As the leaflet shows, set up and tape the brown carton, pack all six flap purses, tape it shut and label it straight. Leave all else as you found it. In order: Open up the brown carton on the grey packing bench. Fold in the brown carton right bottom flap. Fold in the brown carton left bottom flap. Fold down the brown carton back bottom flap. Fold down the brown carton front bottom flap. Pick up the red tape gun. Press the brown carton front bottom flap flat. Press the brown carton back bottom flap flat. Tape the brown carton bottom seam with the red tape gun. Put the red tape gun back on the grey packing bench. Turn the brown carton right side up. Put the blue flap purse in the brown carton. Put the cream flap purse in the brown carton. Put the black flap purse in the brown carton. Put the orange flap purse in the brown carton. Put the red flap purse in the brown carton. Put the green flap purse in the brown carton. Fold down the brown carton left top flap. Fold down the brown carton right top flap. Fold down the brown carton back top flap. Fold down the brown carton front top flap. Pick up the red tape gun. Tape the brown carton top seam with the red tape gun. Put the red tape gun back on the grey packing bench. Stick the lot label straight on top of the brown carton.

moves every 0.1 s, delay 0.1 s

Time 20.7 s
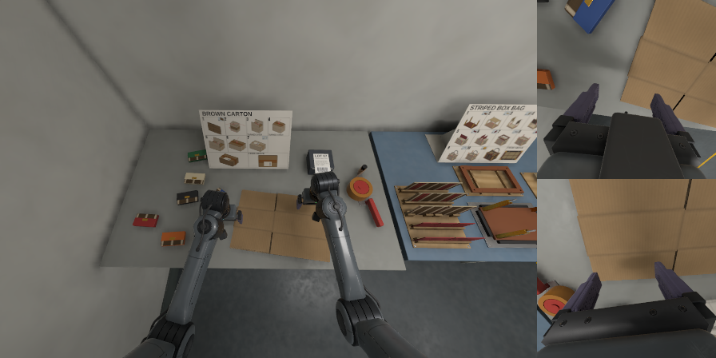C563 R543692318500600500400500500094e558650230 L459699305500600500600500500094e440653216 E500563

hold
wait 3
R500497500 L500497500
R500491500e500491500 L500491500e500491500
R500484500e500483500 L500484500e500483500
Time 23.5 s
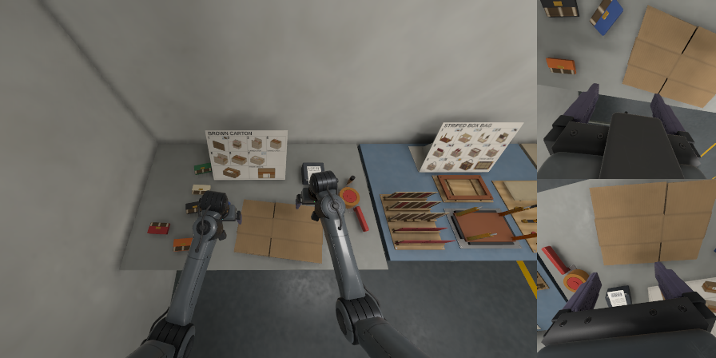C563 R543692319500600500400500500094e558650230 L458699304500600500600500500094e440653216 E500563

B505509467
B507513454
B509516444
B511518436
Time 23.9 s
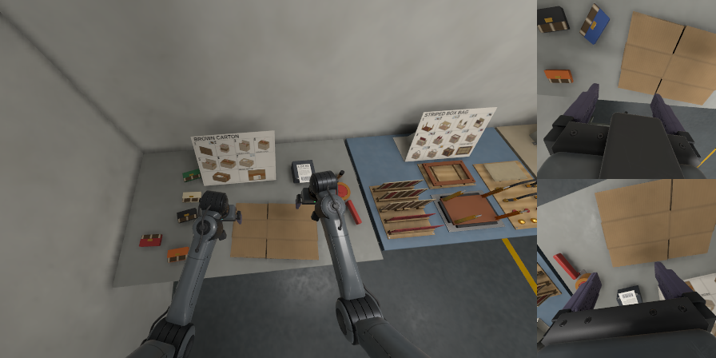C563 R543692319500600500400500500094e558650231 L459699304500600500600500500094e441653214 E500563

B512519430
B513520427
B512520427
B512519430
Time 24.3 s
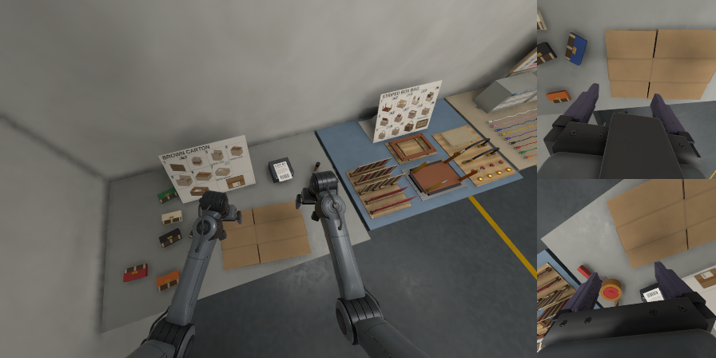C563 R543692319500600500400500500094e558650231 L458699304500600500600500500094e441653214 E500563

B511518434
B509516442
B507513453
B506509465
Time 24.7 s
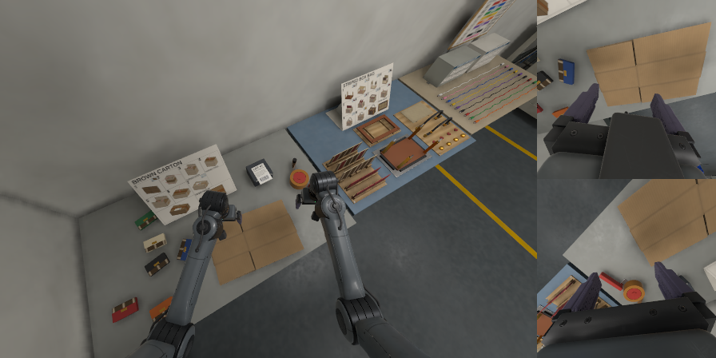C563 R543692319500600500400500500094e558650231 L458699304500600500600500500094e441653215 E500563

B504506478
B501503491
hold
hold
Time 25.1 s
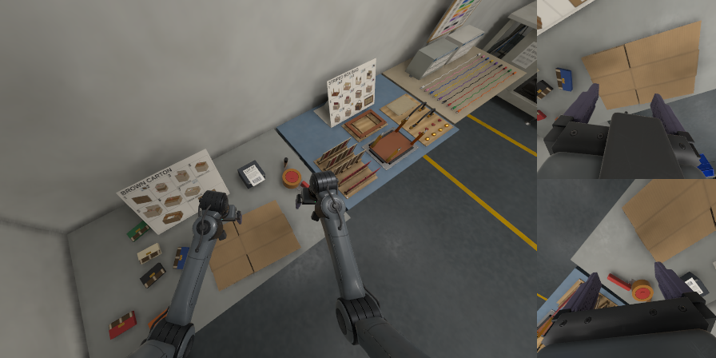C563 R543692319500600500400500500094e558650230 L458699304500600500600500500094e440653216 E500563

hold
hold
hold
R494515491506490498460 L500522492508508504500
R488530483512480497460 L500544484516517508500
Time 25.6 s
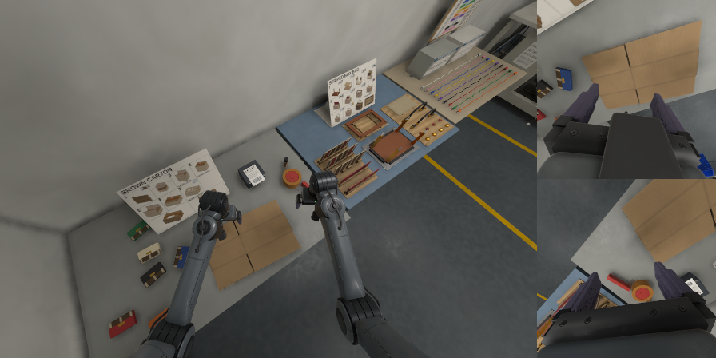C563 R543692319500600500400500500094e558650230 L458699304500600500600500500094e440653216 E500563

R484537474513476496460 L500555474517521508500
R484533479513475495500 L500551479516523505500
R485530482513475495460 L499548482514525501500
R484529480513475495460 L498546482510527499500
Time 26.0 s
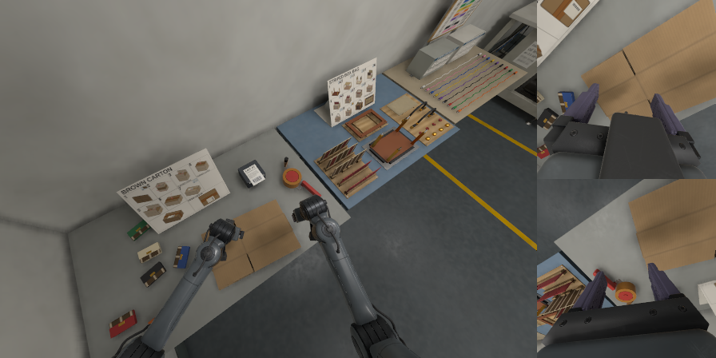C563 R537706310503598519406510468065e569652216 L459719297493597524595514473094e421651204 E500563

R484528478512475495467 L498539483506528496500
R484528478512475494500 L498532486503528493500
R483526478512475494500 L498527488501528492500e485495504
R485524478511475494500 L499522489499528491500
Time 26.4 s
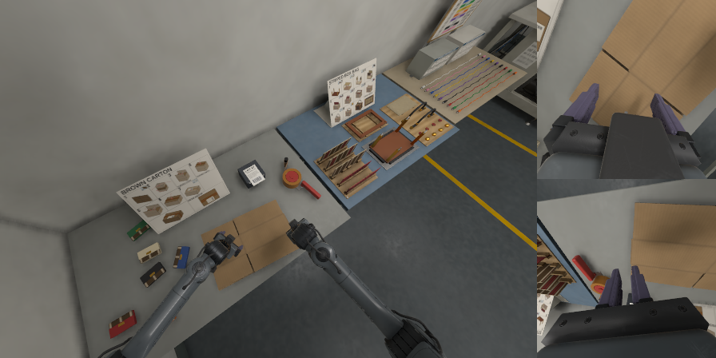C563 R530718301501592538425526439020e589648215 L458736290511593534578514438094e412648199 E500563

R485523477511475493500 L499516491496527490500
R484523476511475493500 L500513491495525490500
R484522475511475493500 L499507495497516494500
R483521475511476492500
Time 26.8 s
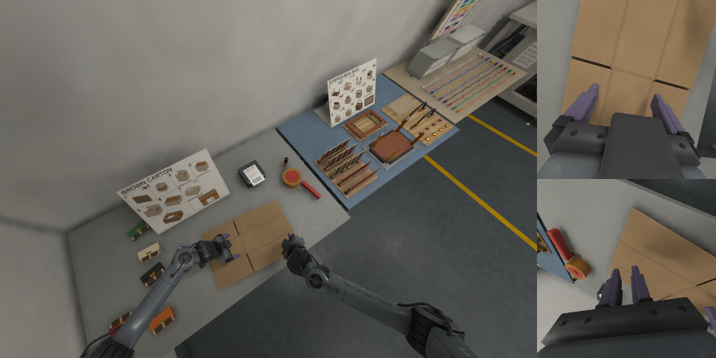C563 R523729291493585552456544422020e598644223 L458744286535591522548502412094e407647207 E500563

R483520473512476492500 L500501498499501499500
R482520473512476492500
R482521472512476492500
R481522471513477492500
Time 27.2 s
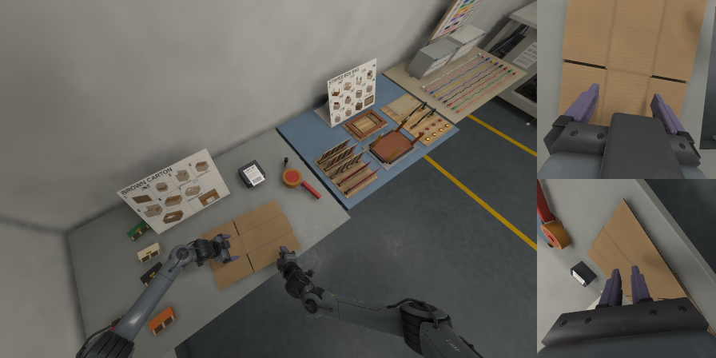C563 R515738279481576562493562422020e594645225 L458745285538591518544500410094e406647209 E500563

R480524469514478492500
R481523470514480492500
R488514481509487495500
R496504493
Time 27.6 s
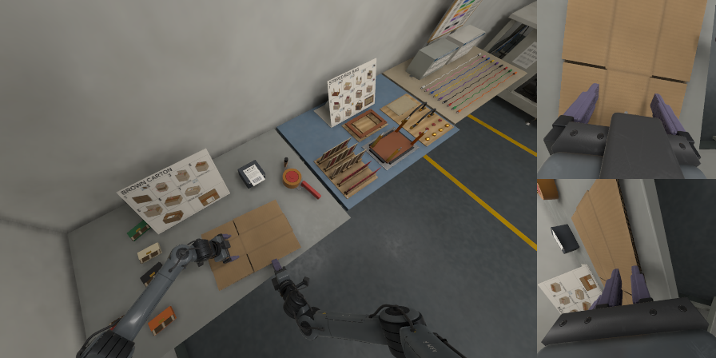C563 R507748267468566568525575439020e583649222 L458745285538591518544500410094e407647209 E500563

hold
hold
R499504502 L499514499
R498508504 L499527499500499500500
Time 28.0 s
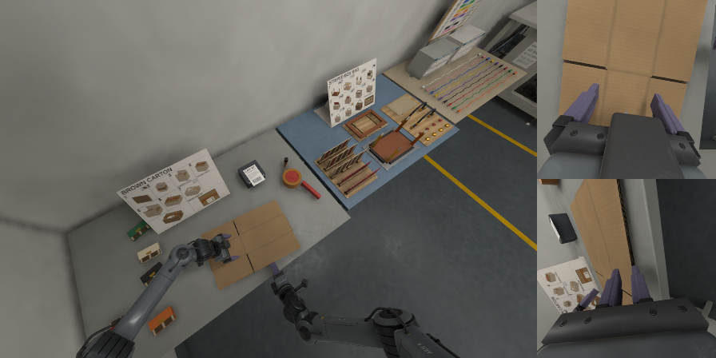C563 R506749265466564569529577442020e581650221 L458745285538591518544500410094e406647209 E500563

R498509504500499500500 L499524500
R499508504 L499515499
R499505503 L499508500
hold
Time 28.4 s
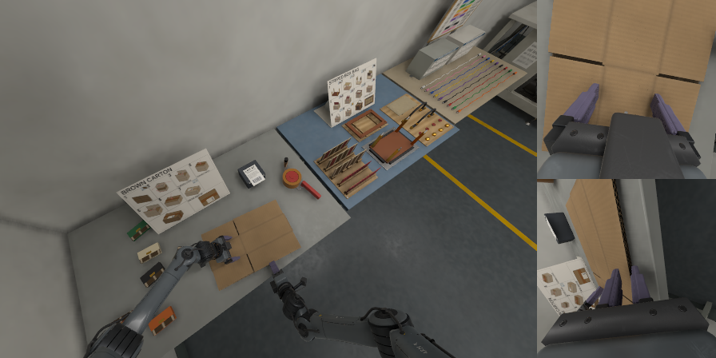C563 R505752267466564569529577443020e578651221 L458754285538591519544500410094e410648213 E500563

hold
hold
R499503503 L500503500
R498506506
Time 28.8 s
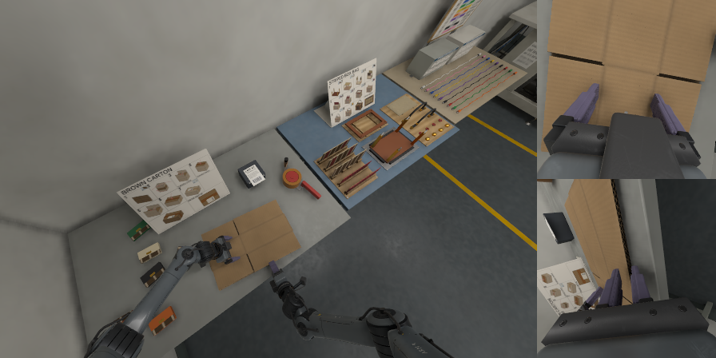C563 R505753267466564568529577443020e577651221 L458754285538591519544500410094e410648213 E500563

R495504509
R495501510
R497499508
R498496505501500501500
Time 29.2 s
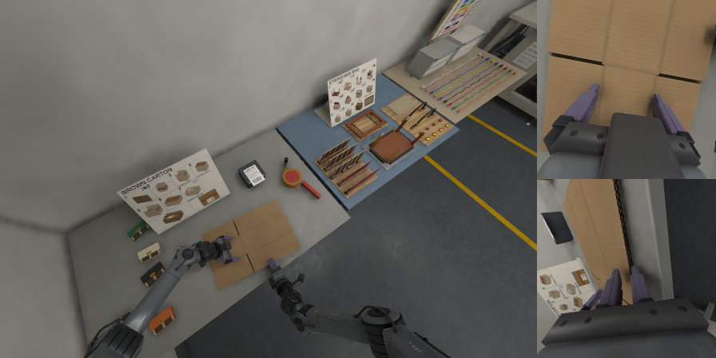C563 R503755270466564568529577442020e574651222 L458754285538591519544500410094e410648213 E500563

R498489505507500503500
R498481503512500506500
R497477503514498509500
R496477505514494511500
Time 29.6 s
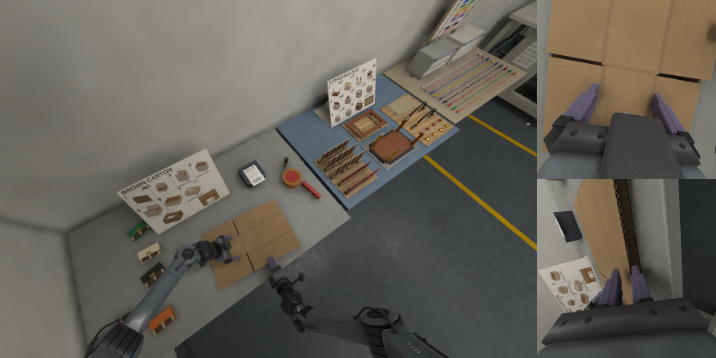C563 R503750272463556574525583450020e573651221 L457754285538591519545500411094e410648213 E500563

R496483506511490511500
R497491506507487510500
R498496506502486508500
R498501503498486506500
